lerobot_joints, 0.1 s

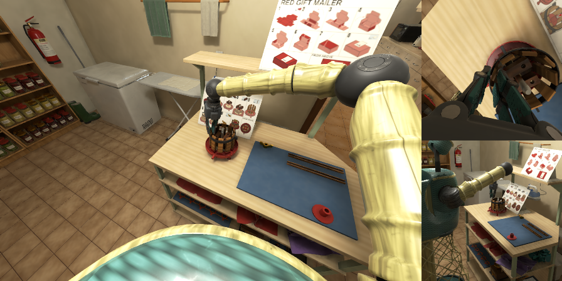R joints 110 1 65 83 119 66 40, 724 244 191, -4 8 -100, 51 -86 -9, 17. Torso joints 710. Base. Camera 128 28 712, 68 24 -70, 34 -94 0
{"j1.pos": 110.5, "j2.pos": 1.0, "j3.pos": 64.5, "j4.pos": 82.5, "j5.pos": 119.2, "j6.pos": 66.2, "j7.pos": 40.1, "grip.pos": 15, "t1.pos": 709.5, "forward.pos": 0.0, "left.pos": 0.0, "turn_left.pos": 0.0}

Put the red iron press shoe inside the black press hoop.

{"j1.pos": 112.2, "j2.pos": 3.0, "j3.pos": 65.1, "j4.pos": 84.8, "j5.pos": 119.7, "j6.pos": 67.0, "j7.pos": 40.1, "grip.pos": 15, "t1.pos": 709.6, "forward.pos": 0.0, "left.pos": 0.0, "turn_left.pos": 0.0}
